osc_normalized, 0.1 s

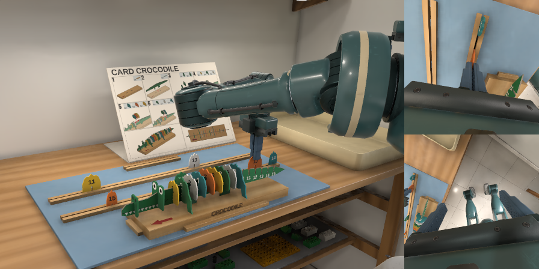R 415 39 329, 0 0 -100, 0 -100 0, 110. L 420 402 59, 1 -1 -100, -66 -75 1, 3. Base. Camera -684 311 469, 93 21 -31, 24 -97 4

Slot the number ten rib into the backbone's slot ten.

[0.000, 0.000, 0.000, 0.000, 0.000, 0.000, -1.00, -0.001, -0.001, 0.057, 0.000, 0.000, 0.000, 0.99, 0.000, 0.000, 0.000]
